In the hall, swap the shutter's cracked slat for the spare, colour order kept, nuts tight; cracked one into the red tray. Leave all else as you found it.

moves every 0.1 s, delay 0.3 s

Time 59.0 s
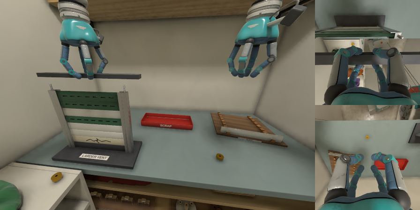C521 R565507330500600500438500579028t500479623i521500623m500521623r479500623e625465288 L454507328500600500579500561037t500525622i525500622m500475622r475500623e405462275 E488521

hold
hold
B500500504
B500500513
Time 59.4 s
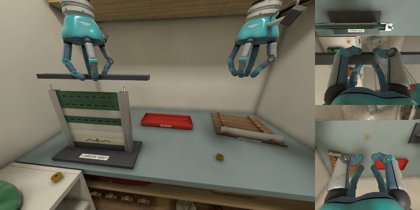C521 R565507330500600500438500579028t500479623i521500623m500521623r479500623e625465288 L458507323501600500579499561037t500525622i525500622m500475622r475500623e404461274 E488521

B499500526
L499498498 B498501539
R499498498 B498502549
R499499500 B499504557
L499499500 B499505566
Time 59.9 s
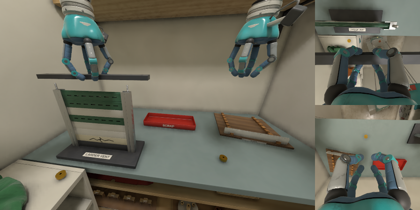C521 R565507330500600500438500579028t500479623i521500623m500521623r479500623e625464288 L458507323501600500579500561037t500525622i525500622m500475622r476500623e404461274 E488521

B498507572
R499499499 B498509575
B499512574
B499515572
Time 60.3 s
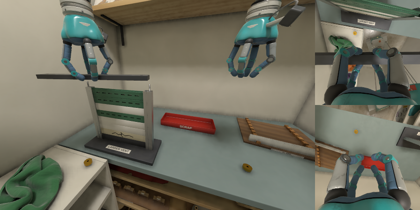C521 R565507330500600500438500579028t500479623i521500623m500521623r479500623e622465292 L458507323501600500579500561037t500525622i525500622m500475622r476500623e402462271 E488521

B499517569
B499520563
B500522552
B500525541
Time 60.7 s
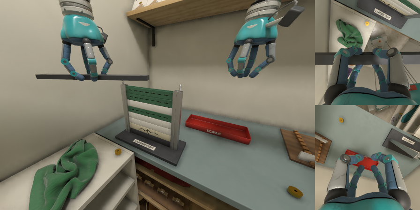C521 R565507330500600500438500579028t500479623i521500623m500521623r479500623e622465292 L458507323501600500579499561037t500525622i525500622m500475622r476500623e403462272 E488521

R500499500 B500526526
B500528515
L502496498
R501498497
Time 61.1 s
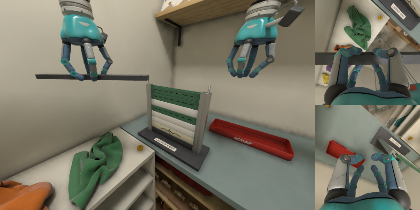C521 R564507330500600500438500579028t500479623i521500623m500521623r479500623e624465289 L458507323501600500579499561037t500525622i525500622m500475622r476500623e404462274 E488521

hold
hold
hold
hold
